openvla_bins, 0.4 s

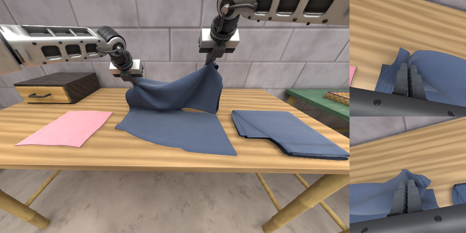R 136 -215 459, 1 21 98, 100 1 -1, 3. L -180 -155 538, 1 29 96, 100 1 -2, 4. Base. Head 0 33. Camera 1130, 0 -84 -54

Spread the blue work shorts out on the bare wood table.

128 121 140 128 128 128 4 128 121 139 128 128 128 0 114 128 128 128 128
